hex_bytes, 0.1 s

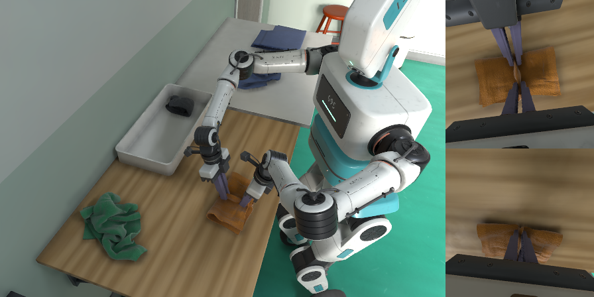R 36 988 764, 26 96 -14, 44 1 90, 9. L 104 988 734, -28 95 14, 44 0 90, 9. Base. Camera 1788, 2 70 71, 100 -3 0

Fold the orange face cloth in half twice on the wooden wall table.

7F87FF7E8800800800F778027F47E7800800800F7D800800800
